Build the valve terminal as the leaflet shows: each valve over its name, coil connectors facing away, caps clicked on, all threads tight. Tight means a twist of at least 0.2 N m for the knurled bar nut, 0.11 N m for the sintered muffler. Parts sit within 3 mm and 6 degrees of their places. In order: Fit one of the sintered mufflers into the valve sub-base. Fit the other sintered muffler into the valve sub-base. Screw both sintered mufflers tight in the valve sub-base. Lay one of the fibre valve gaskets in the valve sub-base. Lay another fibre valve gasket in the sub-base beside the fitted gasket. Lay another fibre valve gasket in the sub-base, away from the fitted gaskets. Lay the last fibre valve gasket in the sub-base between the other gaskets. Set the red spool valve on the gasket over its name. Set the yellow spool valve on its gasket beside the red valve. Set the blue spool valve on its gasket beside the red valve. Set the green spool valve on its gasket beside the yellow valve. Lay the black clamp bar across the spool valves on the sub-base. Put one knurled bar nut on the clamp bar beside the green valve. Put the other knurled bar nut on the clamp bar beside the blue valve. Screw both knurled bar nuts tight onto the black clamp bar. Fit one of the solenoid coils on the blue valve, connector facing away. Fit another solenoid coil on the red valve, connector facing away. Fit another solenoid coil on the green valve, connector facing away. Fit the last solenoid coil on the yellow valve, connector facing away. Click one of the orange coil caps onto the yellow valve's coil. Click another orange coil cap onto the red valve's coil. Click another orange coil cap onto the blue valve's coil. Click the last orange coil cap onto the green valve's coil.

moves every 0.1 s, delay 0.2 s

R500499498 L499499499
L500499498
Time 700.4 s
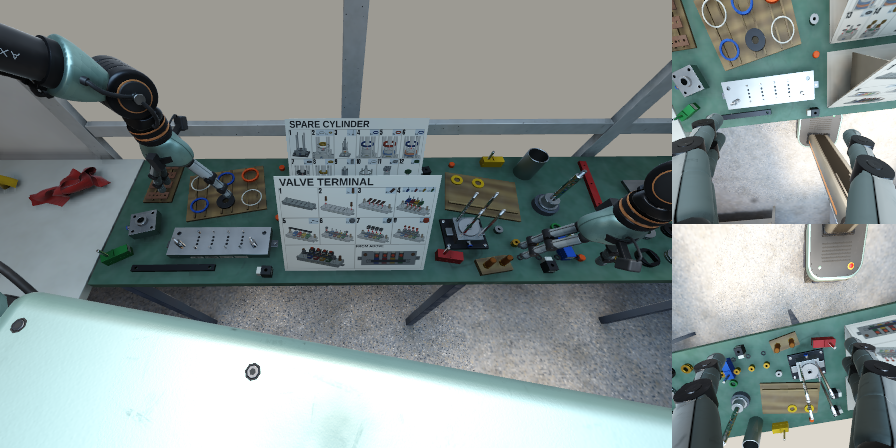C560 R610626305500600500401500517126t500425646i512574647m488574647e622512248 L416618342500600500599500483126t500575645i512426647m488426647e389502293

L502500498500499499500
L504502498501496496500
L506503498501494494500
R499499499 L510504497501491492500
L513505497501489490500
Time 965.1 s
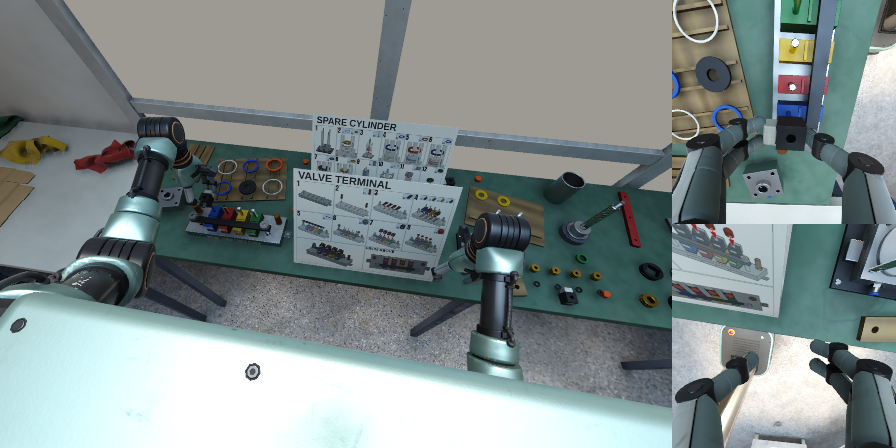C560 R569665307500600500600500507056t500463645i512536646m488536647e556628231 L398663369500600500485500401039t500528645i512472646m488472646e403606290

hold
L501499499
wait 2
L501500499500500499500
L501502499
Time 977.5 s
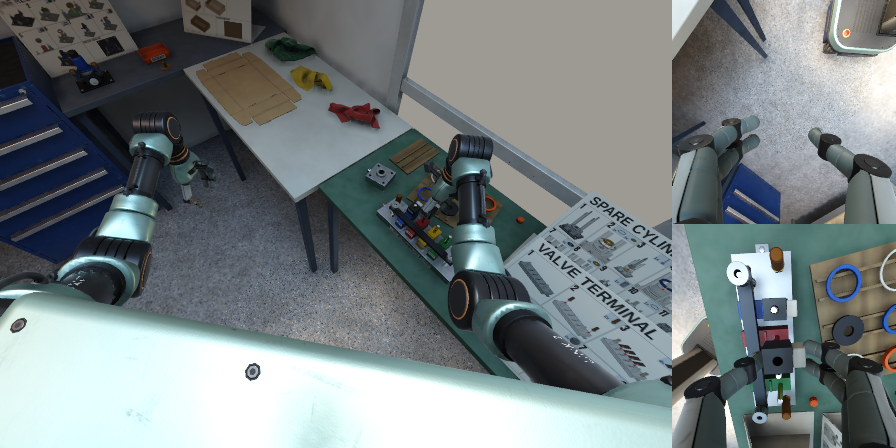C560 R565663357499600504579499561038t500472645i512528646m488528646e556611276 L398660369501600500485500401053t500536645i512466646m488465646e402606289

R501499499501500500500
hold
R500500499
R498502498501500501500
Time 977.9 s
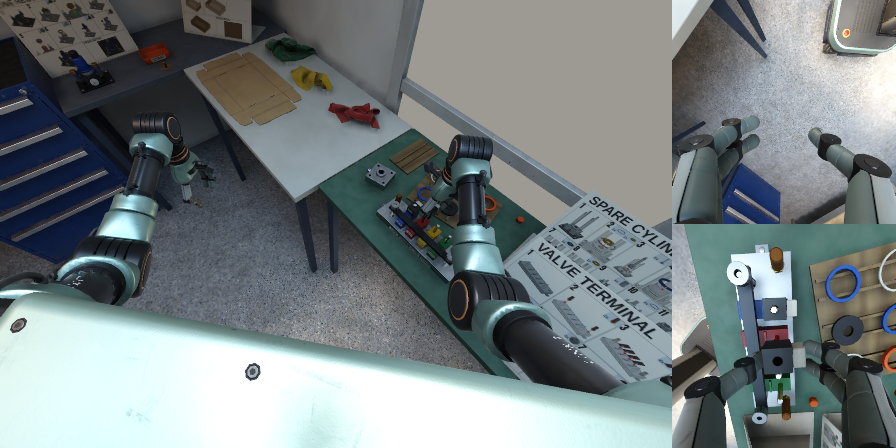C560 R565663358499600505579498561038t500472645i512528646m488528646e556611276 L398660369501600500485500401053t500536645i512466646m488465646e402606290

R498503498
R499503498
R500507499
R501515499
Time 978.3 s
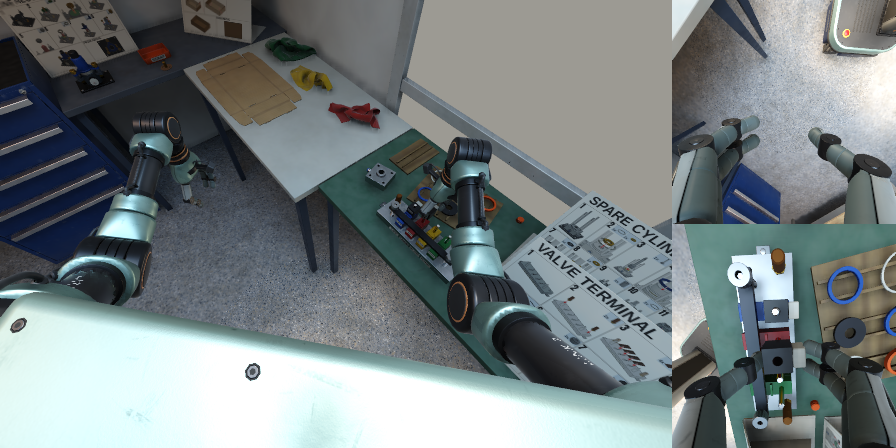C560 R564665358498600505579498561038t500472645i512528646m488528646e555611275 L398659369501600500485500401053t500536645i512466646m488465646e402606290

R502521499
R502523499
R501518499
hold
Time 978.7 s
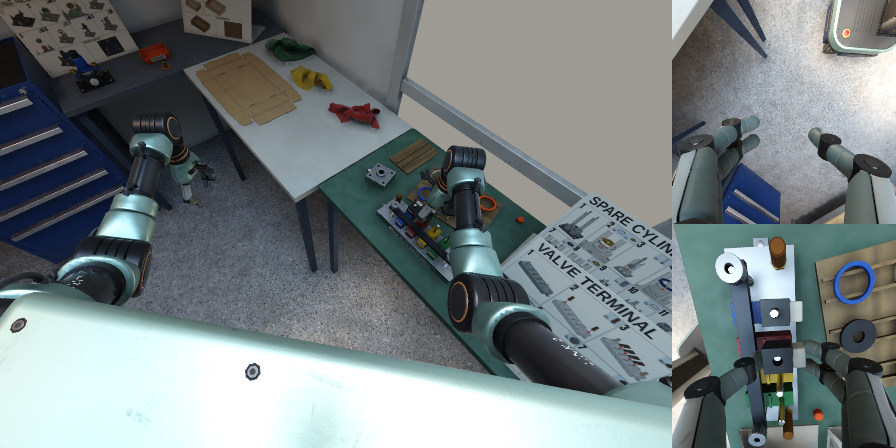C560 R564673358498600505579499561038t500472645i512528646m488527646e556611275 L398660369501600500485500401053t500536645i512466646m488465646e402606290

R501501498
hold
hold
R501500498t500507498i500495499m500495499
R501499498t500501500i500500501m500500501
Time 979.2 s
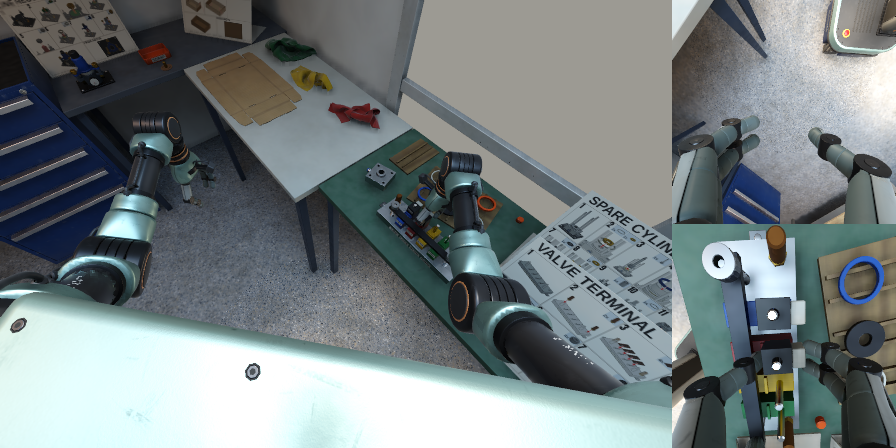C560 R564675358498600506579498561039t500472645i512528646m488527646e556611275 L398660369501600500485500401053t500536645i512466646m488465646e402606290

Rt500499500i500502500m500502500
R501497499t500498500i500503500m500503500
R501487499t500496500i500504500m500504500
R501474499500497500500t500495500i500504500m500505500
R500470498500483499500t500495500i500504500
R500471498500468498500t500496500i500504500m500504500
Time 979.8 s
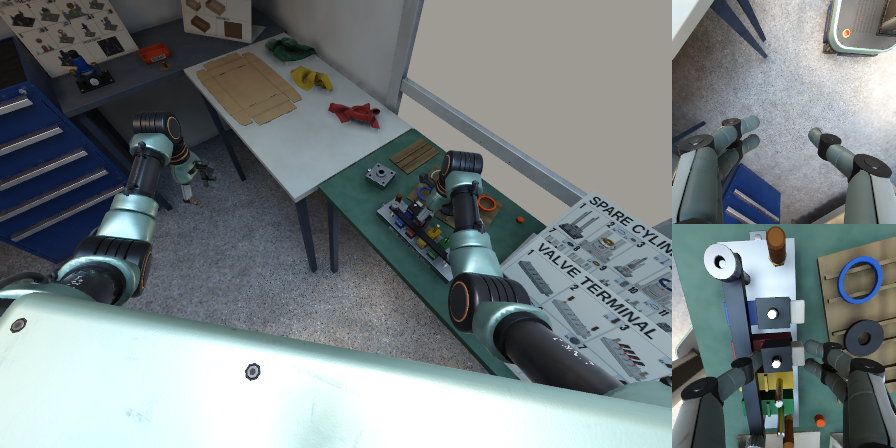C560 R564671358498600505579498562046t500468645i512532646m488531646e556611275 L398660369501600500485500401053t500536645i512466646m488465646e402606290

R500474499499458497500
R501476500499453497500
R501476499499450498500
R500476499499450499500
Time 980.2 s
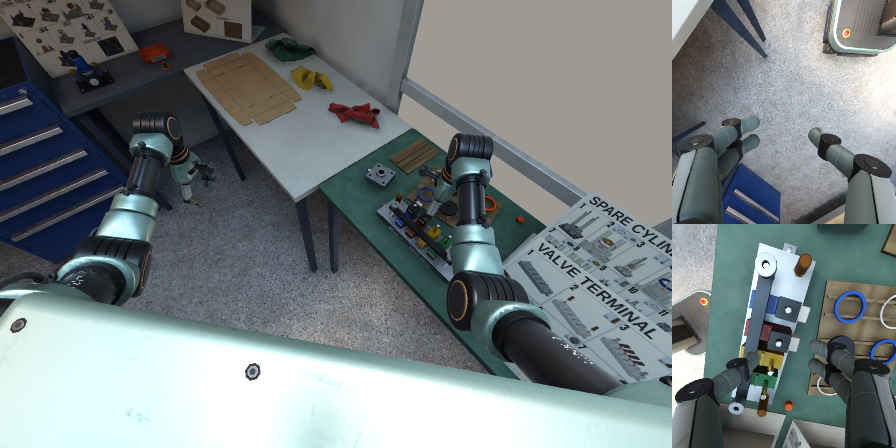C560 R564660358499600504540497592054t500464645i512536646m488535646e555610277 L398660369501600500485500401053t500536645i512466646m488465646e402606290

R500476499499450499500
R501476498499450498500
R501477498499452498500
R500479499498455499500
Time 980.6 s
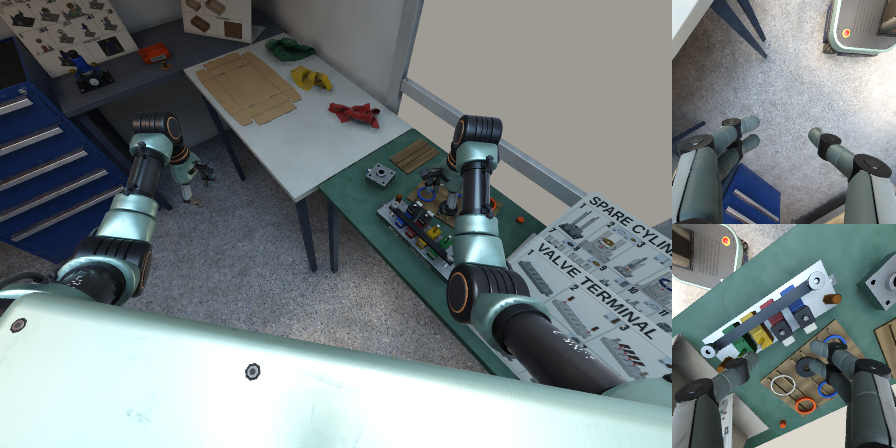C560 R564650358499600502467498595055t500464645i512536646m488535646e555608279 L398660369501600500485500401053t500536645i512466646m488465646e402606290

R500488499499473500500
R501494499
R502499498500499500500
hold
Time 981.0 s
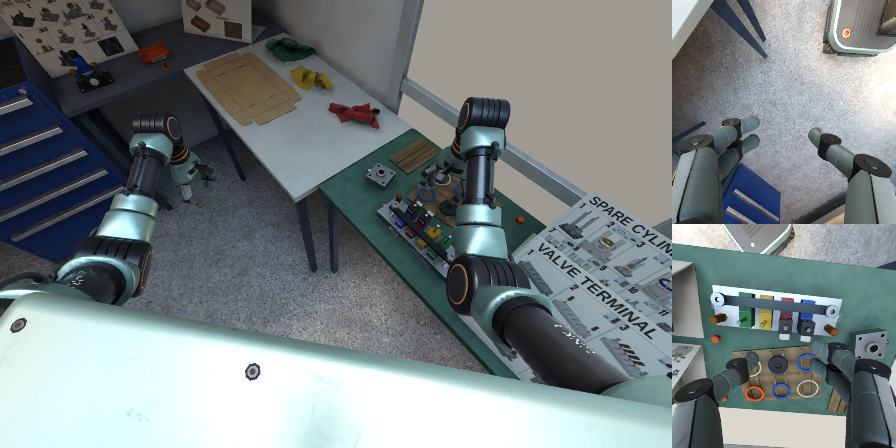C560 R564643358500600501425499566055t500464645i512536646m488535646e555606281 L398660369501600500485500401053t500536645i512466646m488465646e402606290

R501499499500500500500
hold
B499497500
B497488500
B495475500
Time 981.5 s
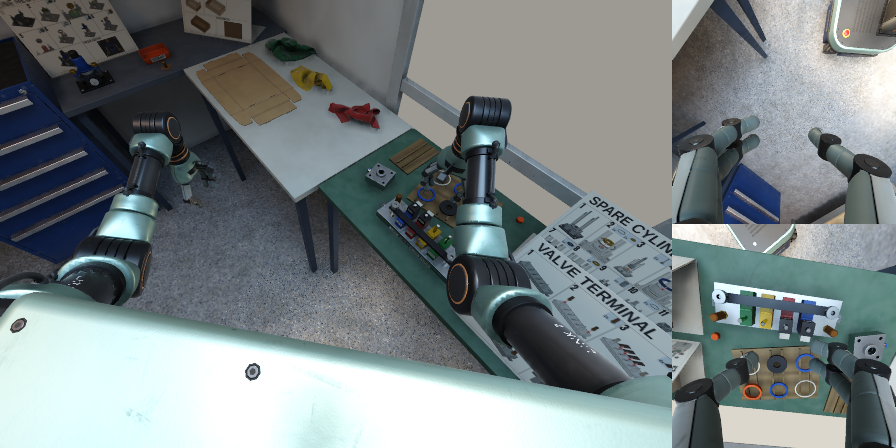C560 R564643358500600500425500566055t500464645i512536646m488535646e555606281 L398660369501600500485500401053t500536645i512466646m488465646e402606289

B492462499
B489452499
B487445499
R502499497 B486440499
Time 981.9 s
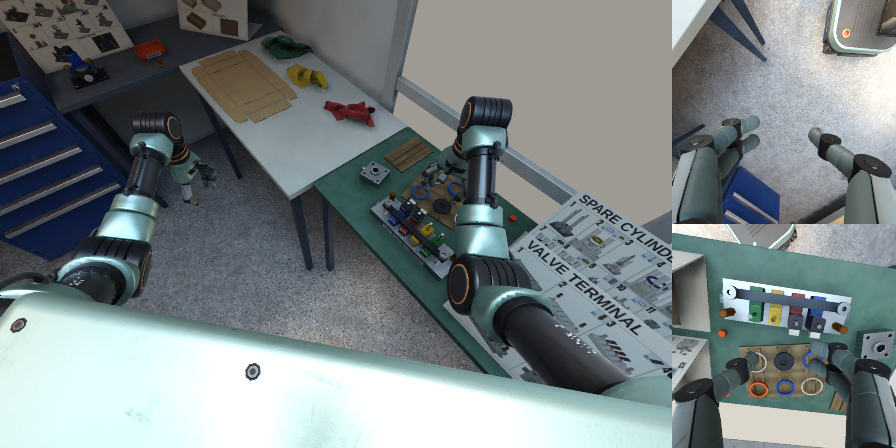C560 R566643357500600500425500566055t500464645i512536646m488535646e560606279 L399660369502600499485500401053t500536645i512466646m488465646e407606287

B486439499
B487441499
B488444499
B490452499
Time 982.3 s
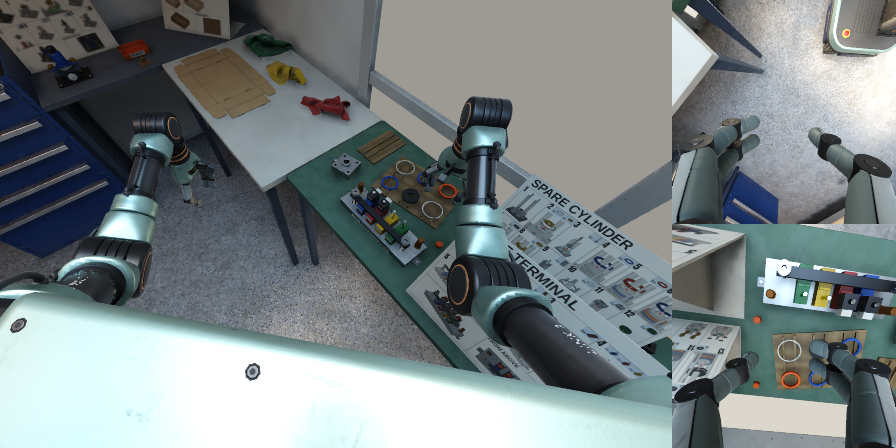C560 R564643358500600500425500566055t500464645i512536646m488535646e557606280 L397659369501600500485500401053t500536645i512466646m488465646e404606289

B491462499
B494473499
B497487499
hold
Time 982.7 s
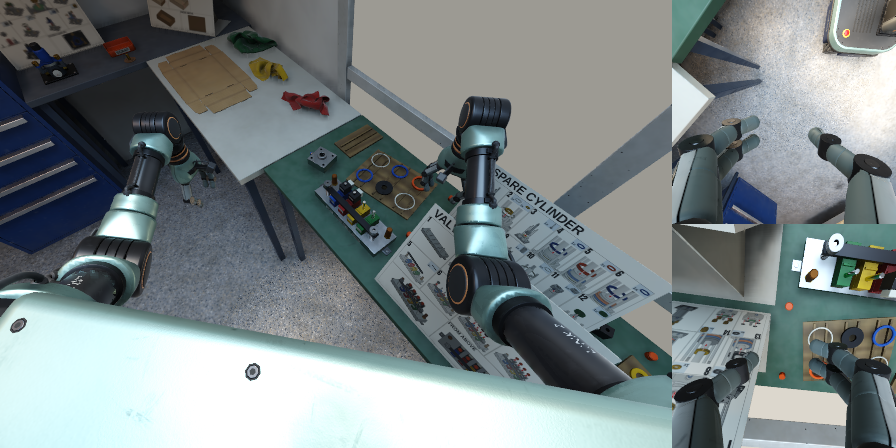C560 R564643358499600500425499566055t500464645i512536646m488535646e554606281 L397659369501600500485500401053t500536645i512466646m488465646e401606290

hold
hold
hold
hold
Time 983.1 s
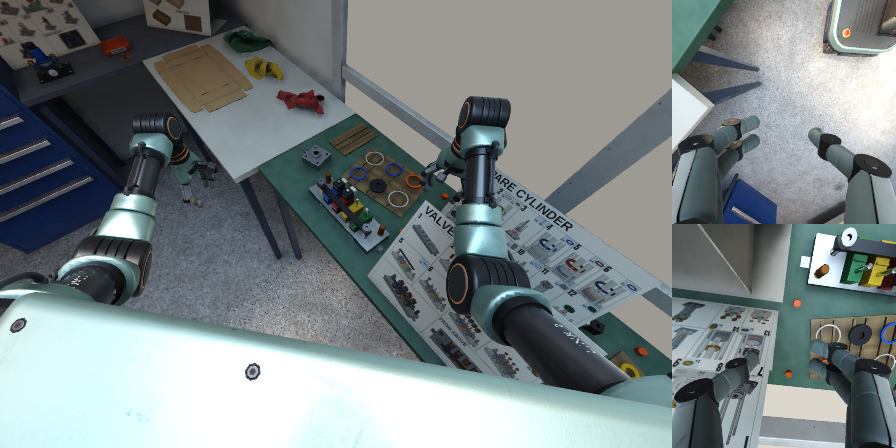C560 R564643358500600500425500566055t500464645i512536646m488535646e555606281 L398660369501600499485500401053t500536645i512466646m488465646e402606290

hold
hold
hold
hold
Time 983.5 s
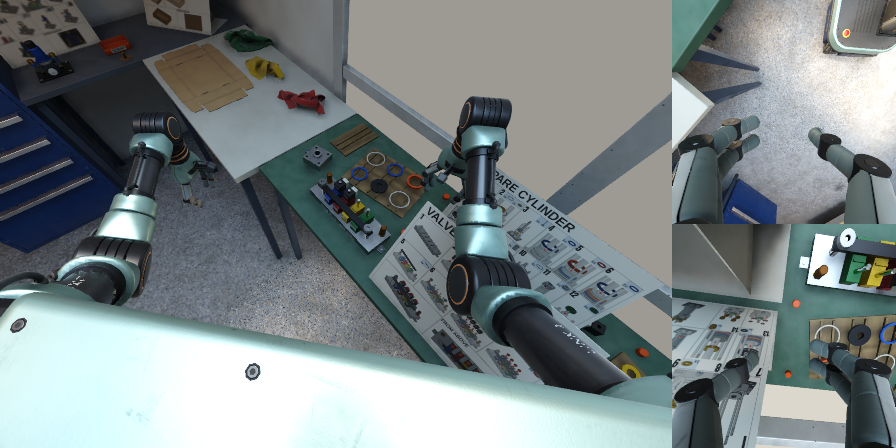C560 R564643358500600500425500566055t500464645i512536646m488535646e554606281 L397659369501600500485500401053t500536645i512466646m488465646e401606290

R501500497
R512503487
R525508476
R537512465500501500500
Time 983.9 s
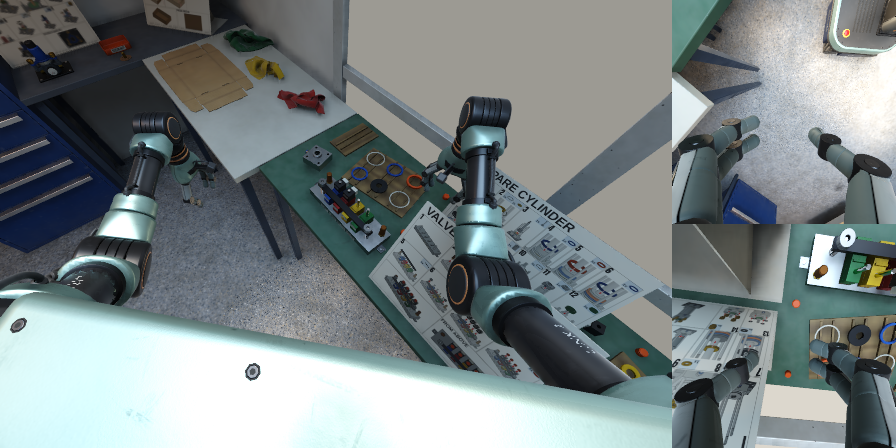C560 R565643357500600500425500566055t500464645i512536646m488535646e556608279 L398660369501600499485500401053t500536645i512466646m488465646e402606289

R543514458500502500500
R544513455501504500500
R543512453501505500500
R543507452501504500500
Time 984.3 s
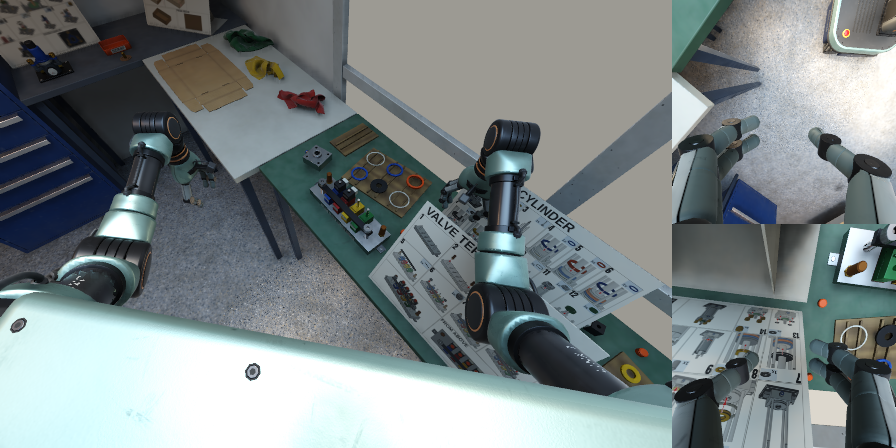C560 R580649342500600501426500568055t500464645i512536646m488535646e569617264 L398659369501600500485500401053t500536645i512466646m488465646e402606290

R544502452500503500500
R544493456499502501500
R546485459498501501500
R546474466497501501500
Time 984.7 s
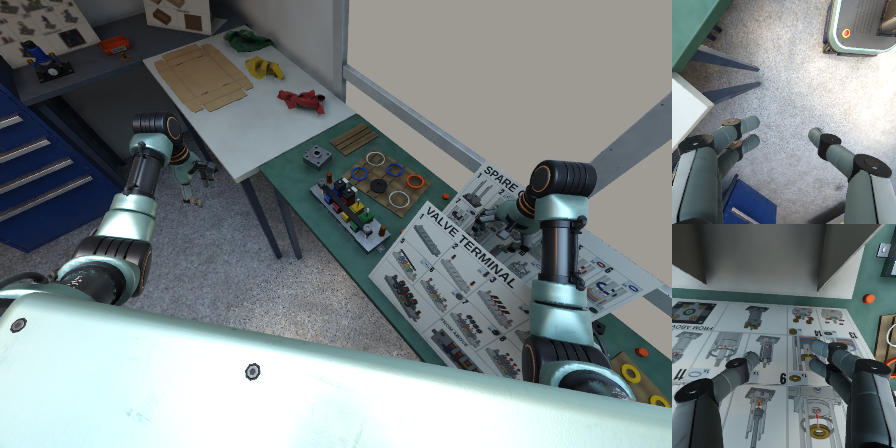C560 R599651322500600502430499572055t500464645i512536646m488535646e592616243 L398659369501600500485500401053t500536645i512466646m488465646e402606290

R545466472497501501500
R545462475497501501500
R545462475497501502500
R547461475497501502500
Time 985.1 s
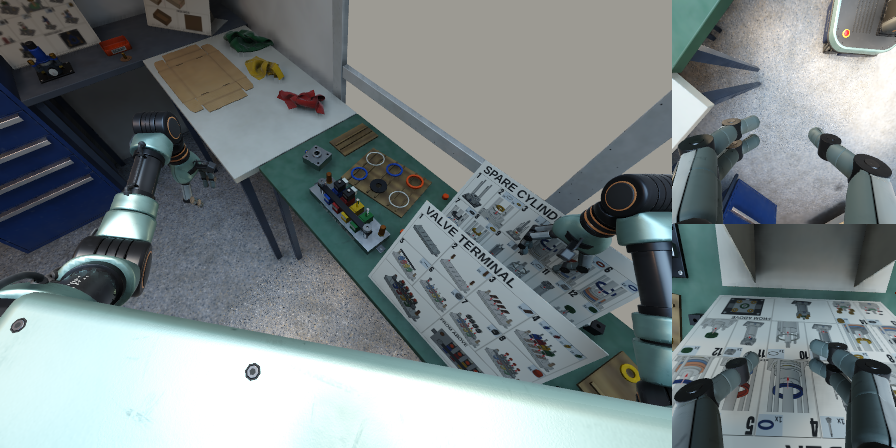C560 R618639309499600499431500573055t500464645i512536646m488535646e616598231 L397659370501600500485500401053t500536645i512466646m488465646e401606290

R548463480497499501500
R551475497500494499500
R554486513502489498500
R545500517503490499500
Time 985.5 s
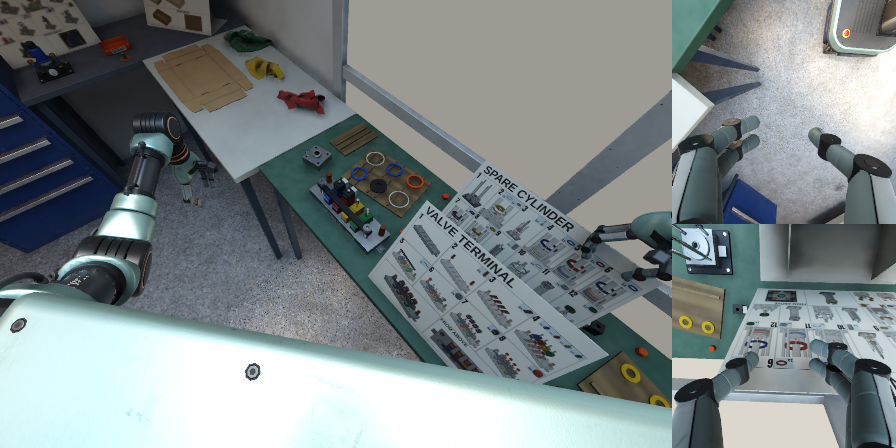C560 R639624300497600495431502572055t500464645i512536646m488535646e628578227 L397659370501600500485500401053t500536645i512466646m488465646e401606291

R534510513503495499500
R523518503503500498500
R516522495504504498500
R513524491505506499500
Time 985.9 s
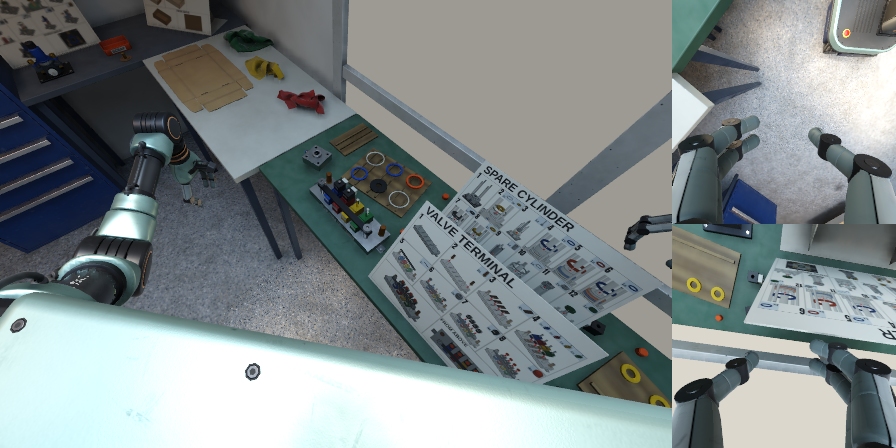C560 R657625306499600499424500565055t500464645i512536646m488535646e625583234 L397660369501600499485500401053t500536645i512466646m488465646e401606290

R513525492505507499500
R513526494504507500500
R513527494503505500500
R514535486501499500500
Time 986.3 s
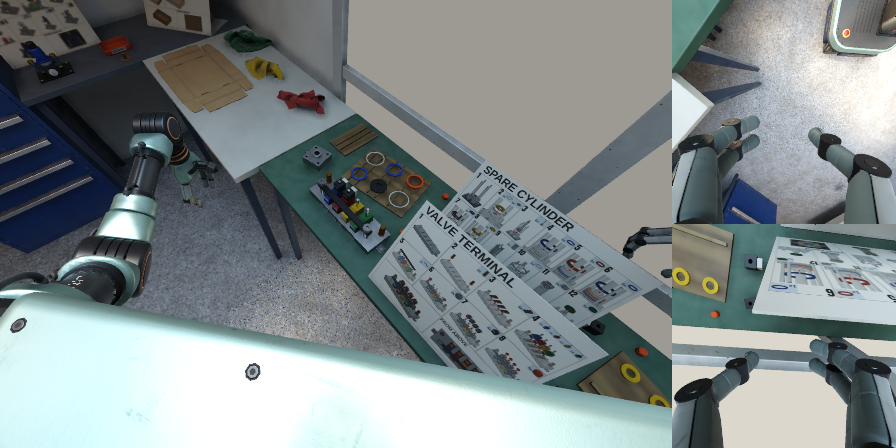C560 R663636304500600505430496571055t500464645i512536646m488535646e625583231 L397659370501600500485500401053t500536645i512466646m488465646e401606291

R516543477499491499500
R517547471498486499500
R515550468496485499500
R504551468496491499500
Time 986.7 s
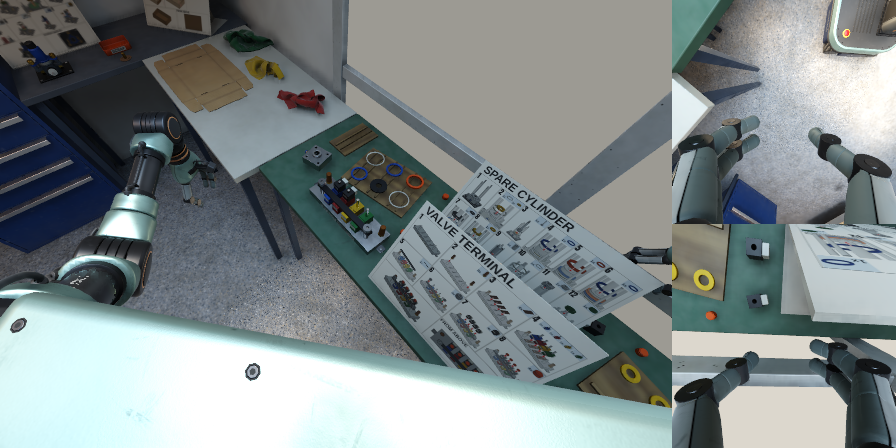C560 R670653297500600506426496567055t500464645i512536646m488535646e623587229 L397659369501600500485500401053t500536645i512466646m488465646e401606290

R492547473497499499500
R484540478498506500500
R481527485500509500500
R486514491500507499500
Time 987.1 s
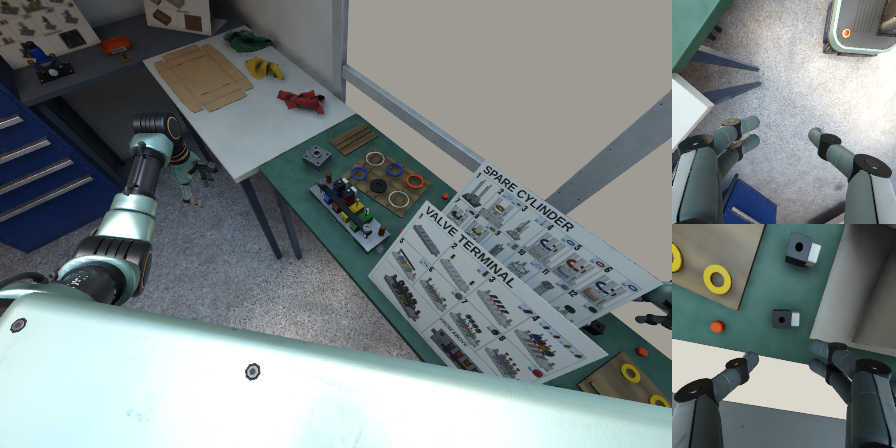C560 R671675285499600500420499560055t500464645i512536646m488535646e619594227 L397659369501600500485500401053t500536645i512466646m488465646e401606290

R494504496
hold
hold
hold
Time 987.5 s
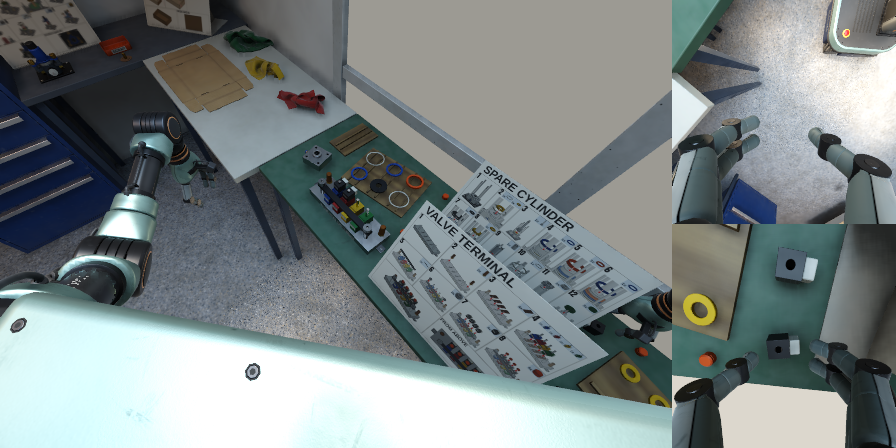C560 R667680282500600500425500566055t500464645i512536646m488535646e618595224 L397659370501600500485500401053t500536645i512466646m488465646e402606291

hold
hold
R500498498
hold
hold
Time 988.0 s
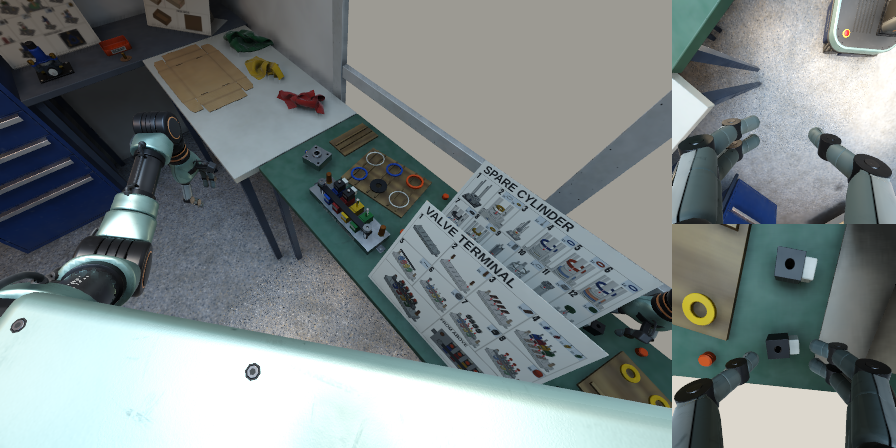C560 R667680282500600500425500566055t500464645i512536646m488535646e618595224 L397659370501600500485500401053t500536645i512466646m488465646e401606290

hold
R500508500500499500500
R500517501
R500521501500499500500
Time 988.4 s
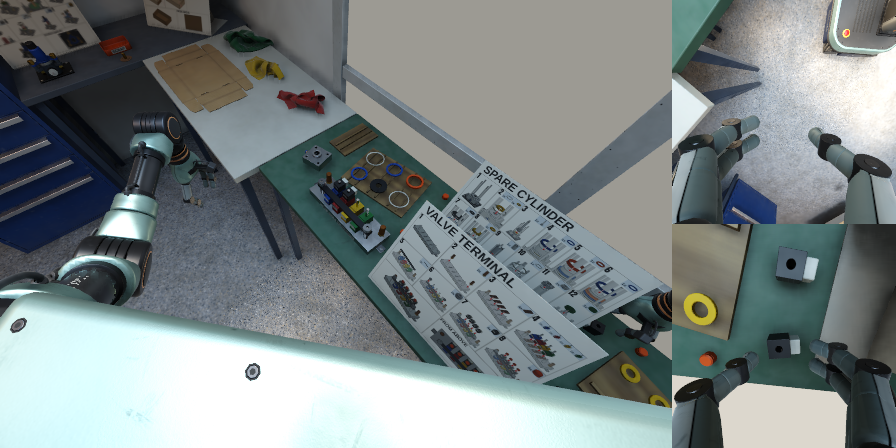C560 R667681282500600500425500566055t500464645i512536646m488535646e618596225 L397659370501600500485500401053t500536645i512466646m488465646e401606290

R500519500t500504500i500496500m500496500
R499512499t500511500i500488500m500488500
R499505499t500511500i500488500
Rt500511500i500488500m500489500
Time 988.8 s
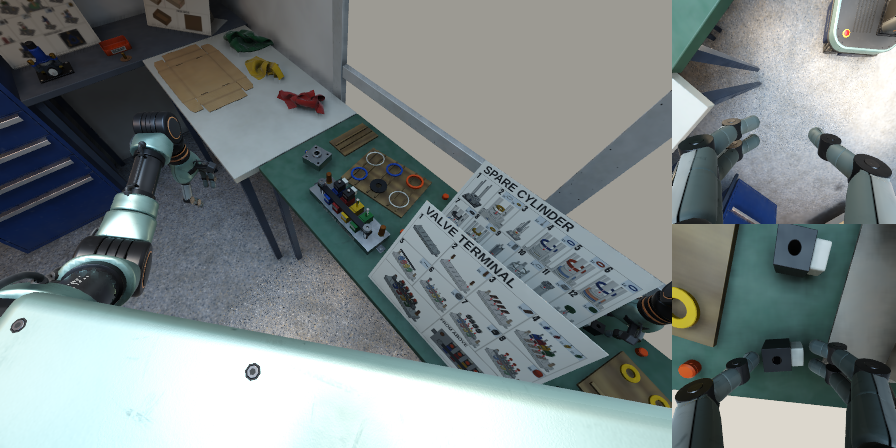C560 R667690282500600500424500565047t500467645i512532647m488532647e614600231 L397659369501600500485500401053t500536645i512466646m488465646e401606290

Rt500501499i500500499m500500499
Rt500507497i500497498m500496498
Rt500513496i500493497m500492497
Rt500512497
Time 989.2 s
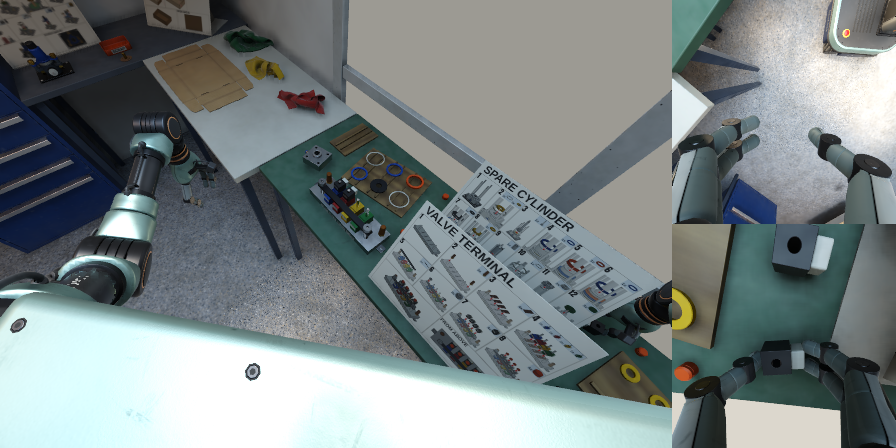C560 R667690282500600500424500565041t500470645i512528646m488528646e614600231 L397659370501600500485500401053t500536645i512466646m488465646e402606290

R499499499t500513497i500490498m500489498
R499492500t500513497i500489498
R500480501
R503472505501499500500i500490498
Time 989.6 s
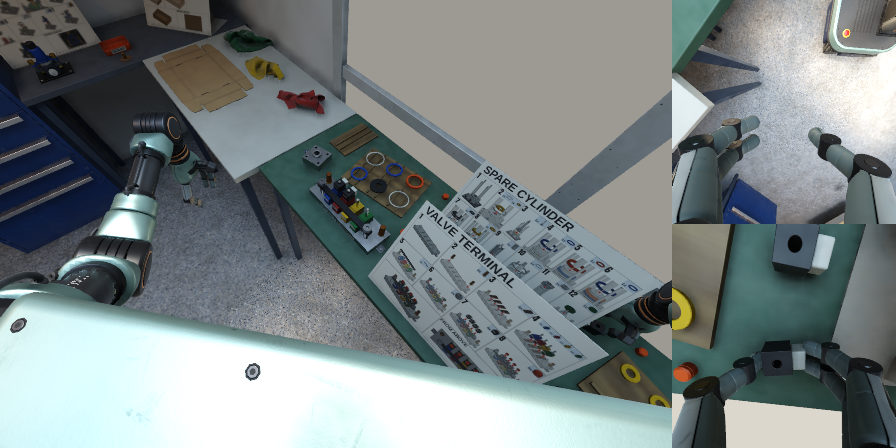C560 R667689282500600500424500565039t500472645i512528646m488528646e614600230 L397659370501600500485500401053t500536645i512466646m488465646e401606290

R504471509501498500500
R505471512501498500500
R506472513501499500500
R506474513501499500500
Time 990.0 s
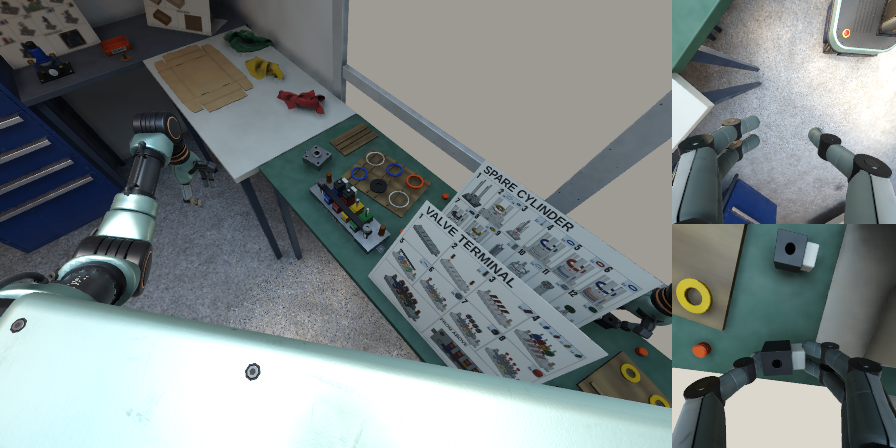C560 R669677286500600501423500563039t500472645i512528646m488528646e618595229 L397659370501600500485500401053t500536645i512466646m488465646e401606290

R506473513501498500500
R504473512501498499500
R502472512501499499500
R499472509
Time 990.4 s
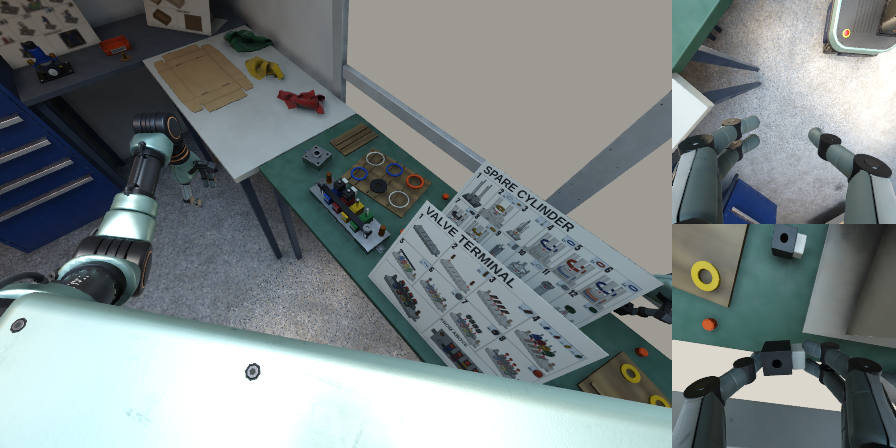C560 R672666292501600503421499562039t500472645i512528646m488528646e620592231 L397659369501600500485500401053t500536645i512466646m488465646e401606290

R494471508500501501500
R490472506499502501500
R490471506499503500500
R489471506499503500500
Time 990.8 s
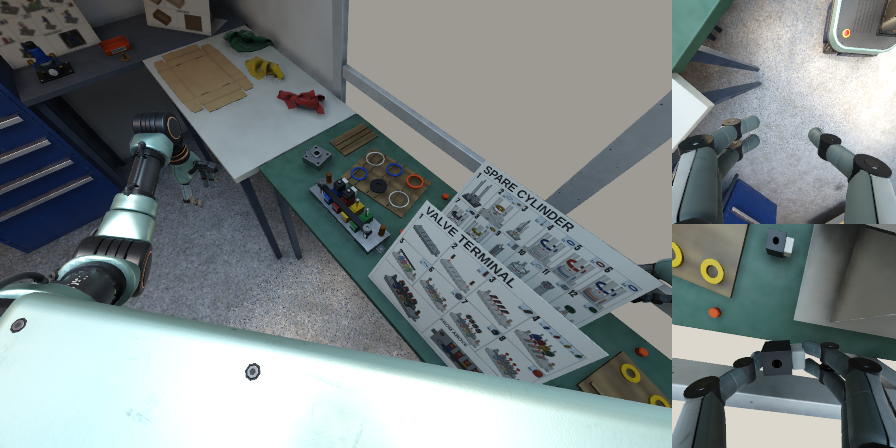C560 R670655296500600502422499563039t500472645i512528646m488528646e623588231 L397659369501600500485500401053t500536645i512466646m488465646e401606290

R489470506499503501500
R486465511499508501500
R481455520500517500500
R475451524500521500500
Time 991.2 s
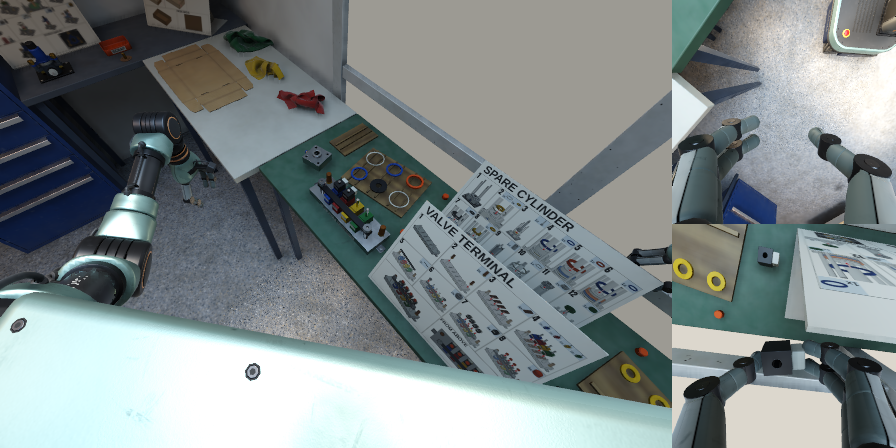C560 R665641300500600501427500568039t500472645i512528646m488528646e624585231 L397659370501600500485500401053t500536645i512466646m488465646e401606290

R469450522500519500500
R460460510500505500500
R448471494500487499500
R442490485500478500500
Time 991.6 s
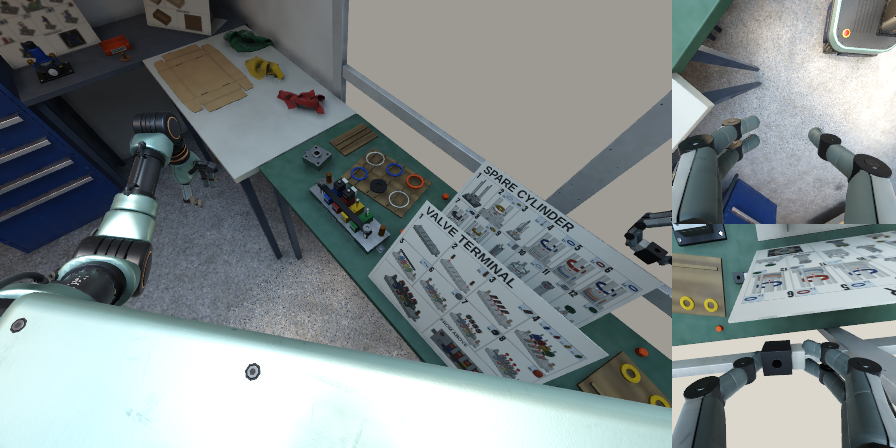C560 R652622309501600501444500583039t500472645i512528646m488528646e625583235 L397660369501600499485500401053t500536645i512466646m488465646e401606290

R441507487500480501500
R443523495500485502500
R447535503500491502500
R453540508500496502500
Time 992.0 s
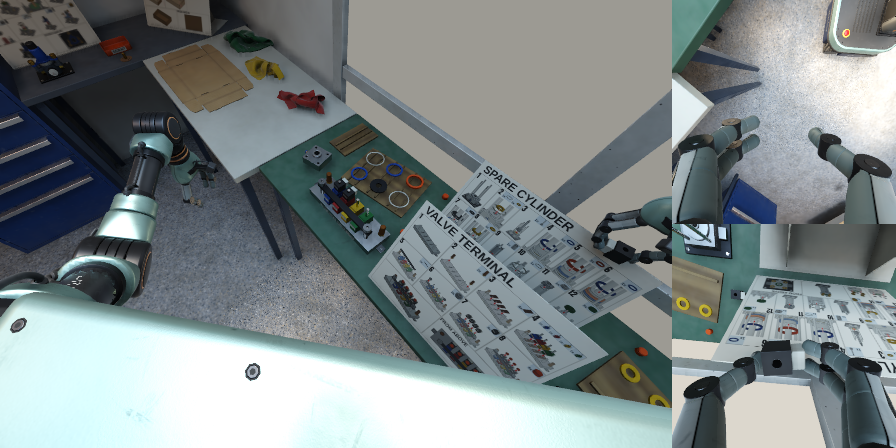C560 R628623306501600501423500564039t500472645i512528646m488528646e625584228 L397659370501600500485500401053t500536645i512466646m488465646e401606291

R456539508500498502500
R465532510500500502500
R478523515500503501500
R487518520500506500500
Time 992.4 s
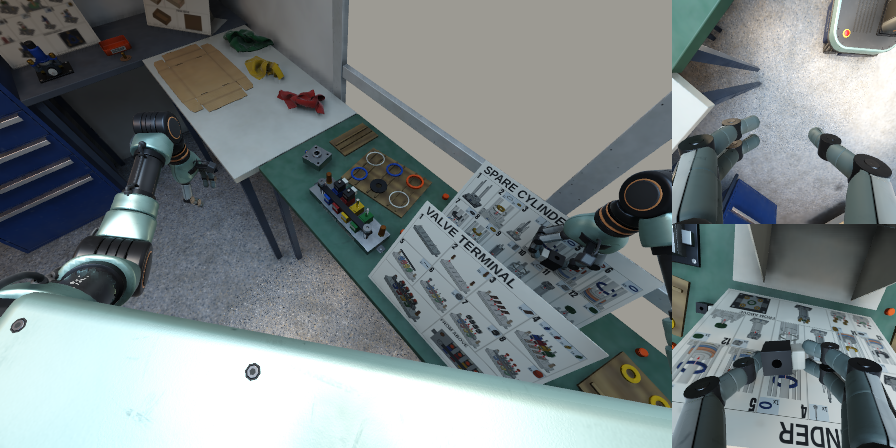C560 R610640309499600501421498562039t500472645i512528646m488528646e609605232 L398660369501600500485500401053t500536645i512466646m488465646e402606290

R490517522500507499500
R489514523499505499500
R487509523
R484505523
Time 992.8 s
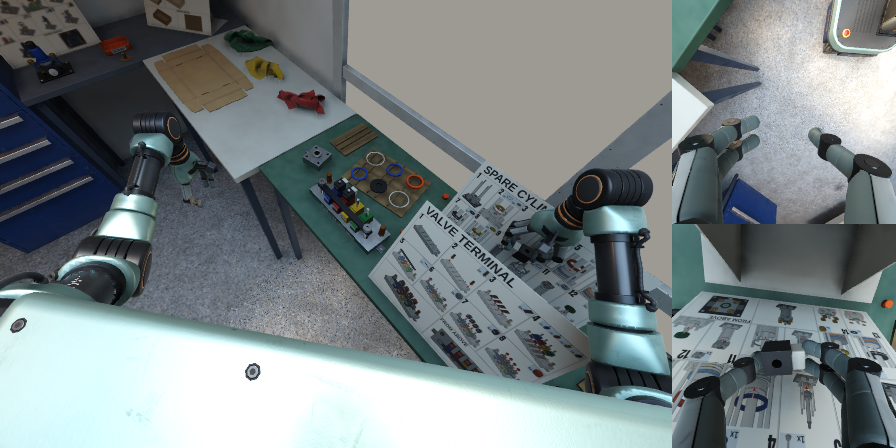C560 R604647319499600500427499568039t500472645i512528646m488528646e595614244 L397659369501600500485500401053t500536645i512466646m488465646e402606290

R483502522501498499500
R482500521501497499500
R481499522
R480499521500501500500
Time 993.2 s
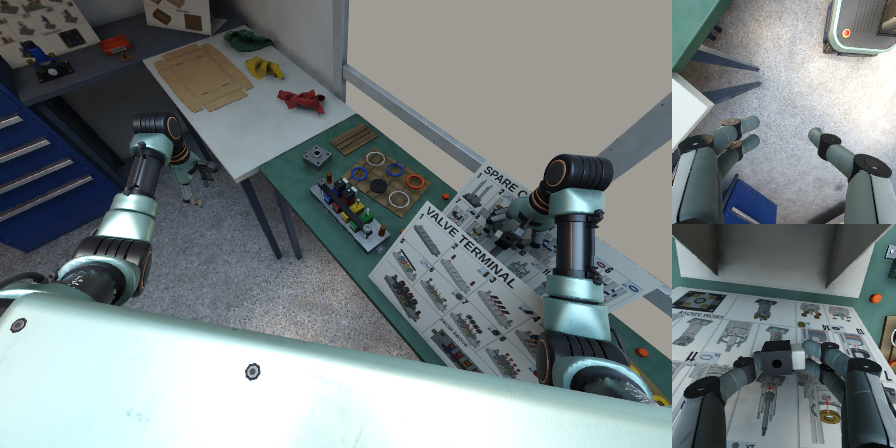C560 R597649329500600500425500566039t500472645i512528646m488528646e584616255 L398659369501600500485500401053t500536645i512466646m488465646e402606290

R479498520500503500500
R474495522500504500500
R467492527
R460489530501499500500
